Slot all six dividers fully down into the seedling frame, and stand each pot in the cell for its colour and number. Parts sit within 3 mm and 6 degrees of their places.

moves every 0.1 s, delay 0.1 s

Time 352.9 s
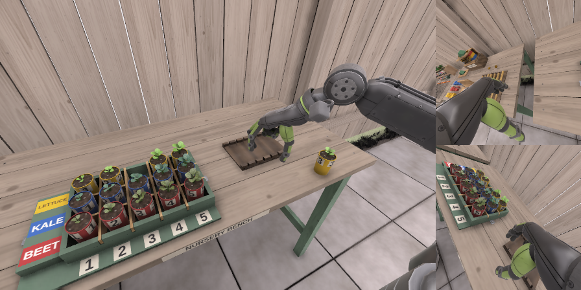C538 R535579348495600495417499556067t515506624i523588625m507588625r490540566l478539560e615552295 L360560255500600500586500450096t515512623i521394624m504394625r487393622l472396602e374552178 E475538

R550499517500504499500
R550500517500505499500
R550500518500505500500e506503488
R550500518500505500500e504503492
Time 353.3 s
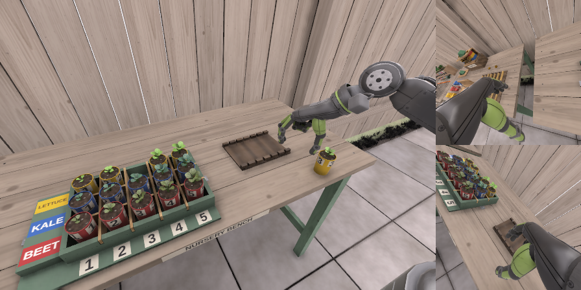C538 R557579356495600495421500562067t515506624i523588625m507588625r490540566l478539560e620552286 L360560255500600500586500450096t515512623i521394624m504394625r487393622l472396602e374552178 E475538

R549500517500505500500e503501495
R544501516500504499500e501500498
R538504514e500501500
R525508509500501499500
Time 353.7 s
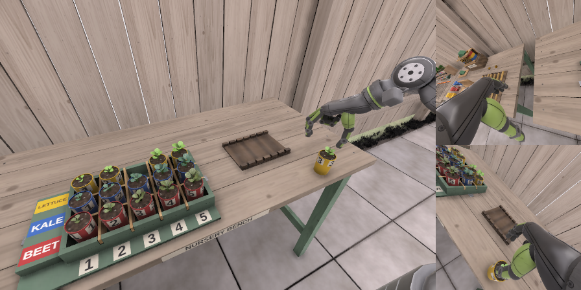C538 R576579362494600495425499567067t515506624i523588625m507588625r490540566l478539560e621552283 L359560255500600500586500450096t515512623i521394624m504394625r487393622l472396602e374552178 E475538

R513510505
R505507503
hold
R499499500
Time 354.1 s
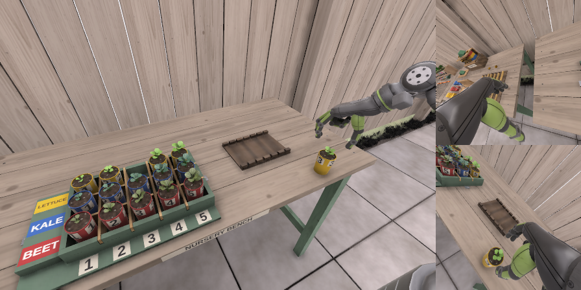C538 R586583365495600495426500568067t515506624i523588625m507588625r490540566l478539560e621552283 L359560255500600500586500450096t515512623i521394624m504394625r487393622l472396602e374552178 E475538

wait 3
R499499500
R497499501
hold
hold
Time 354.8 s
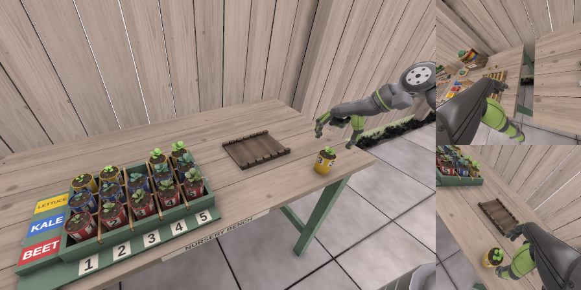C538 R585583365495600495426500568067t515506624i523588625m507588625r490540566l478539560e621552283 L359560255500600500586500450096t515512623i521394624m504394625r487393622l472396602e374552178 E475538

hold
R500506498
R500513496
R501520496
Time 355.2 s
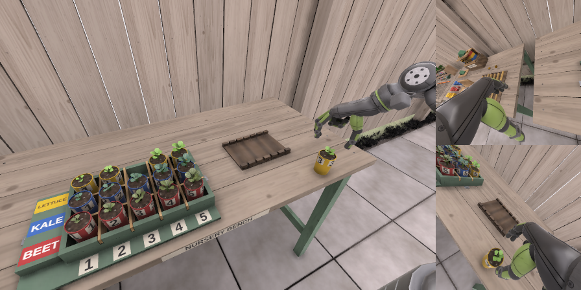C538 R585583366495600495426500568067t515506624i523588625m507588625r490540566l478539560e621552283 L359560255500600500586500450096t515512623i521394624m504394625r487393622l472396602e374552178 E475538

R500525498
R499524500
R500520500
R500515500
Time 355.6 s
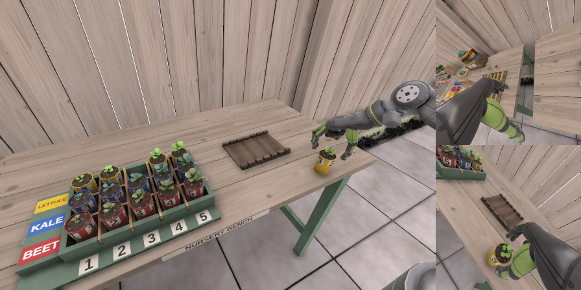C538 R585593364495600495426500568067t515506624i523588625m507588625r490540566l478539560e622552280 L359560255500600500586500450096t515512623i521394624m504394625r487393622l472396602e374552178 E475538

R499510500
R499505500
hold
hold
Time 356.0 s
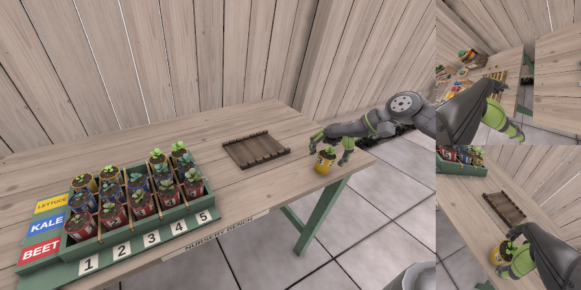C538 R585598364495600495426500568067t515506624i523588625m507588625r490540566l478539560e622552280 L359560255500600500586500450096t515512623i521394624m504394625r487393622l472396602e374552178 E475538

Rt501507500i498495500m498496500
Rt501510500m498497500
Rt501510500i499495500m498497500
Rt501508500i500495500m499497500
Ri500496500
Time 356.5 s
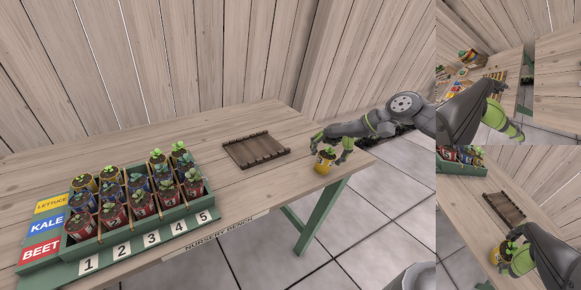C538 R586598364495600495426500568055t516514624i522583625m504585625r490540566l478539560e622552280 L359560255500600500586500450096t515512623i521394624m504394625r487393622l472396602e374552178 E475538

Ri499496500m500497500
Rt500502500i499496500m500497500
Rt500504500
Ri500496500m500497501
hold
Rm500497500
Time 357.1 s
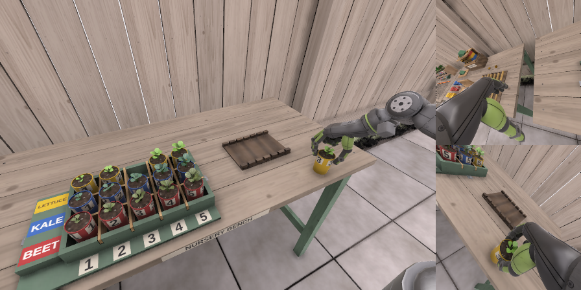C538 R586598364495600495426500568046t517519625i521579626m504580626r490540566l478539560e622552280 L359560255500600500586500450096t515512623i521394624m504394625r487393622l472396602e374552178 E475538

Rm500496499
R500498501m500495499
R500490500
R499479500
R499465500
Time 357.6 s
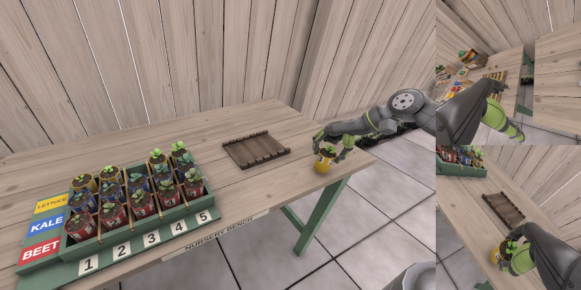C538 R586597364495600495426500568045t517518625i521578626m504577626r490540566l478539560e622552280 L359560255500600500586500450096t515512623i521394624m504394625r487393622l472396602e374552178 E475538

R499453500
R497447499500499500500
R490448498500497500500
R475458498500496500500
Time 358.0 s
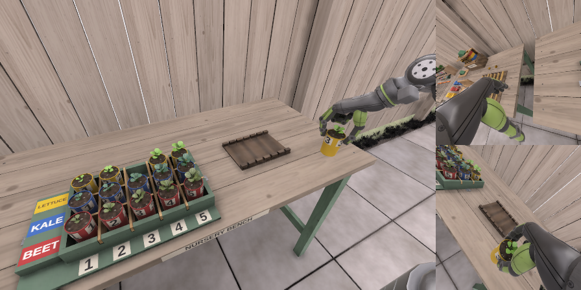C538 R585576364495600495426499567045t517517625i521578626m504577626r490540566l478539560e621552283 L359560255500600500586500450096t515512623i521394624m504394625r487393622l472396602e374552178 E475538

R459472497499496500500
R449486495499496500500
R445495495500496500500
R444499495500496500500
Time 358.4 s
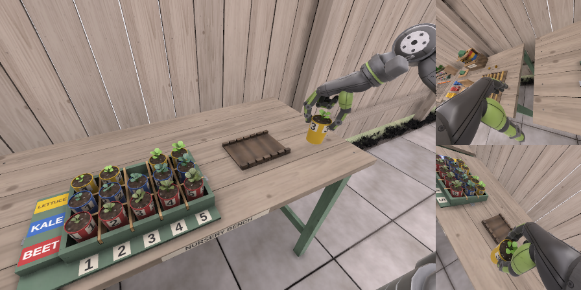C538 R567566362496600495422500562045t517517625i521578626m504577626r490540566l478539560e617551291 L360560255500600500586500450096t515512623i521394624m504394625r487393622l472396602e374552178 E475538

R444499495500496500500
R444499495500496500500e485496522
R445499495500496500500e483495523
R445499495500496501500e480494525
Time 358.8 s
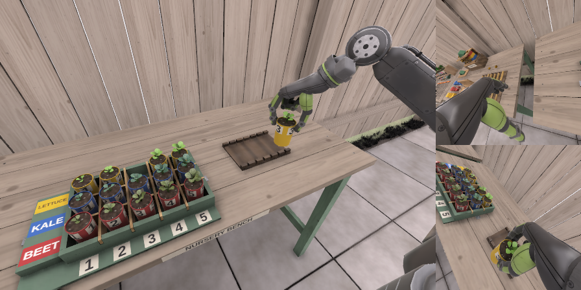C538 R543566360496600494418500557045t517517625i521578626m504577626r490540566l478539560e612551301 L360560255500600500586500450096t515512623i521394624m504394625r487393622l472396602e374552178 E475538

R445499494500496501500
R445498494500496500500
R445499495500497500500
R445499495500497500500
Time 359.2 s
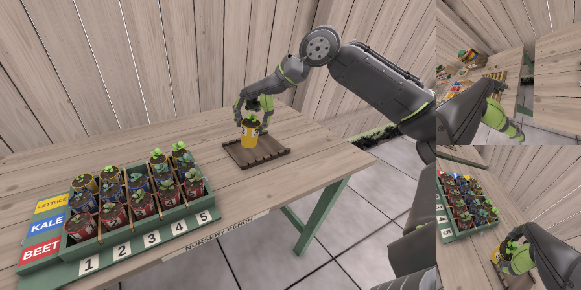C538 R518566358497600494415500553045t517517625i521578626m504577626r490540566l478539560e601548313 L360560255500600500586500450096t515512623i521394624m504394625r487393622l472396602e374552178 E475538

R446499495500496501500
R446499495500496501500e463493523
R446499494500496500500e460490521
R446498494501496500500
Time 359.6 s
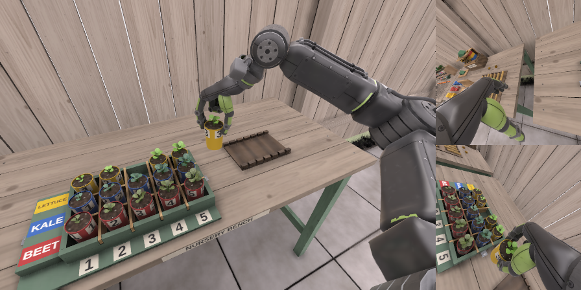C538 R497566357497600493412500548045t517517625i521578626m504577626r490540566l478539560e586546324 L360560255500600500586500450096t515512623i521394624m504394625r487393622l472396602e374552178 E475538

R446499494501496501500
R446499494500497501500
R446499495500497500500
R446498495500496500500
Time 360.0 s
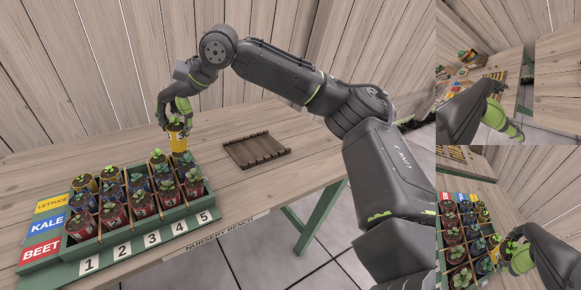C538 R473566354497600493410500543045t517517625i521578626m504577626r490540566l478539560e566543332 L360560255500600500586500450096t515512623i521394624m504394625r487393622l472396602e374552178 E475538

R447499494500496501500e450493504
R449506494501496501500e453497501
R453514495501496501500e457503499
R468527497e473511499
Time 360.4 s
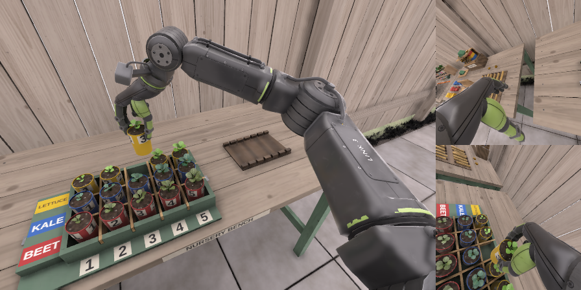C538 R447568352498600493407501537045t517517625i521578626m504577626r490540566l478539560e544541334 L360560255500600500586500450096t515512623i521394624m504394625r487393622l472396602e375552178 E475538

R484535499501498501500
R496532500
R500521500
R502510500
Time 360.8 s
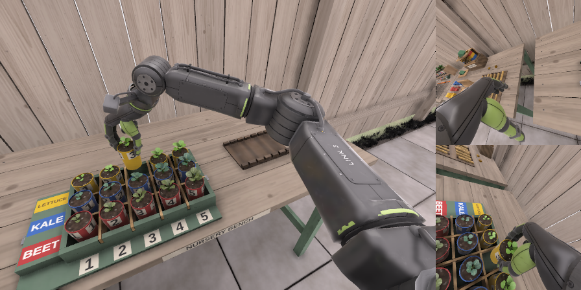C538 R440581352498600494406500534045t517517625i521578626m504577626r490540566l478539560e537546334 L360559255500600500586500450096t515512623i521394624m504394625r487393622l472396602e374552178 E475538

hold
hold
hold
hold
hold
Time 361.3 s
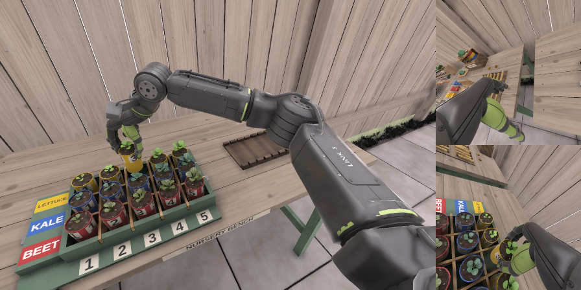C538 R440582352497600494406500534045t517517625i521578626m504577626r490540566l478539560e537548334 L360560255500600500586500450096t515512623i521394624m504394625r487393622l472396602e374552178 E475538

R502499499
R503498499
R503498499
hold
hold
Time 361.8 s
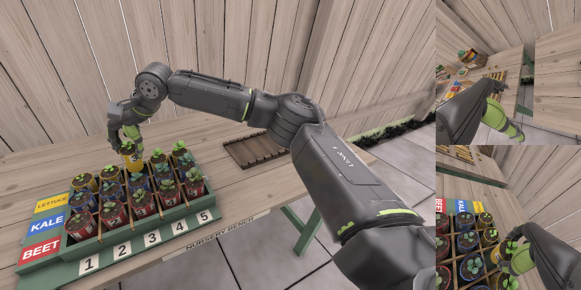C538 R440582352497600494406500535045t517517625i521578626m504577626r490540566l478539560e538548334 L360560255500600500586500450096t515512623i521394624m504394625r487393622l472396602e374552178 E475538

hold
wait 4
R502506498
R503514497
R503522498
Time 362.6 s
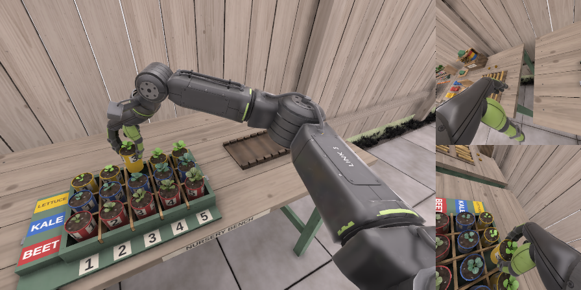C538 R440583351497600494406500534045t517517625i521578626m504577626r490540566l478539560e538548334 L360560255500600500586500450096t515512623i521394624m504394625r487393622l472396602e374552178 E475538

R502524500
R502520500
R502513500
R501509500
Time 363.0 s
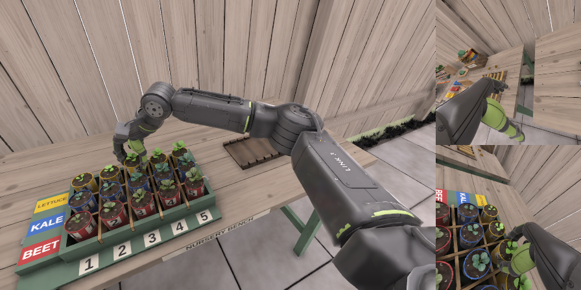C538 R441592351498600494406500534045t517517625i521578626m504577626r490540566l478539560e539554335 L360560255500600500586500450096t515512623i521394624m504394625r487393622l472396602e374552178 E475538

R501506500
R501502499
hold
hold
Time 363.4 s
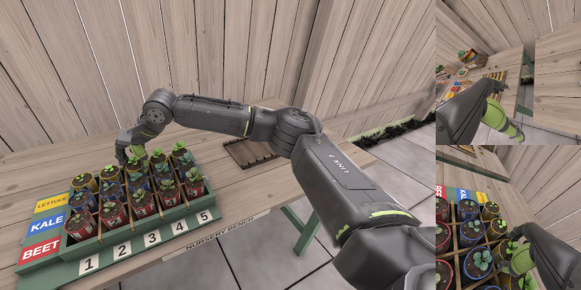C538 R441596351497600494406500534045t517517625i521578626m504577626r490540566l478539560e540555335 L360560255500600500586500450096t515512623i521394624m504394625r487393622l472396602e374552178 E475538

R501500500
Rt500503500i500498500m500498500
Rt500501500i500499500m500499500
Rt500499500i500501500m500501500
Rt500497500i500504500m500503500
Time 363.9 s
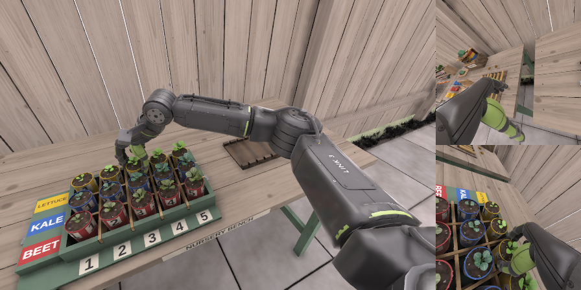C538 R441596351497600494406500534046t517517625i521578626m504577626r490540566l478539560e540556335 L360560255500600500586500450096t515512623i521394624m504394625r487393622l472396602e374552178 E475538

Rt500495500i500506500m500506500
Rt499492500i501506500m501507500
Rt499494500i502503500m502504500
Rt499497499
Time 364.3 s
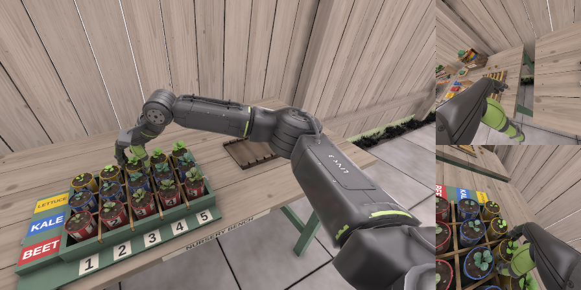C538 R441597351498600494406500534059t516510625i522584626m504584626r490540566l478539560e540556335 L360560255500600500586500450096t515512623i521394624m504394625r487393622l472396602e374552178 E475538

hold
hold
hold
R502491499t499494500i500506499m500506499
R502482499t499489500i500511499m500512499e499489501
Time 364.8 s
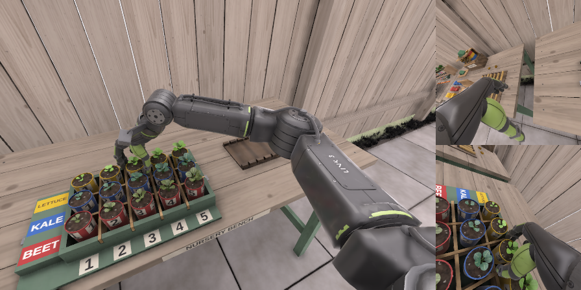C538 R441596351498600494406500534061t516509624i523585626m506584626r490540566l478539560e540556335 L360560255500600500586500450096t515512623i521394624m504394625r487393622l472396602e374552178 E475538

R501471499e497483500
R501463500e496480499 Le500500499
R502455500500497500500e495477498
R505453502501494499500
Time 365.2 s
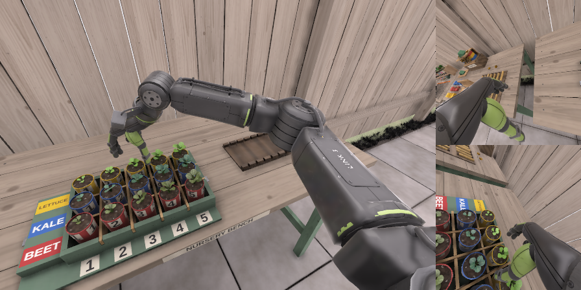C538 R441586351497600494406499535082t515498624i523595625m506596625r490540566l478539560e539550334 L360561255500600500586500450096t515512623i521394624m504394625r487393622l472396602e375552178 E475538

R508453507503489499500
R512461512504486499500
R518471519503486499500
R521481523503488499500
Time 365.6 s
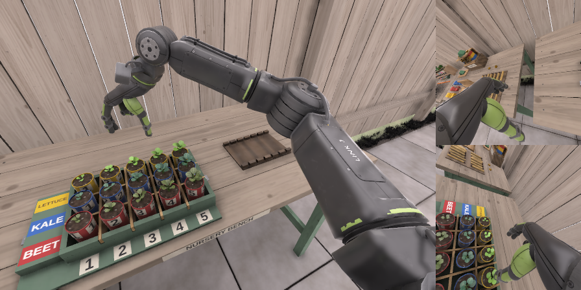C538 R445565355500600498402500518083t515498624i523595625m506596625r490540566l478539560e537541333 L360560255500600500586500450096t515512623i521394624m504394625r487393622l472396602e374552178 E475538

R519490520502493499500
R513496514
R507499507
hold
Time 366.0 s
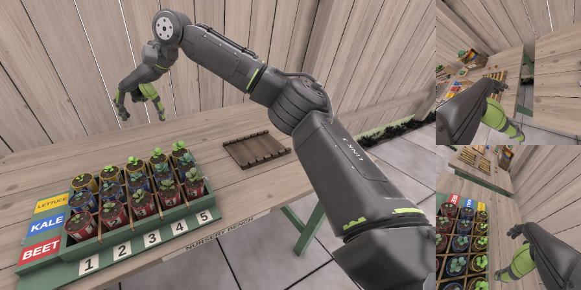C538 R451562363501600500400501509083t515498624i523595625m506596625r490540566l478539560e537540333 L360560255500600500586500450096t515512623i521394624m504394625r487393622l472396602e374552178 E475538

hold
hold
hold
hold
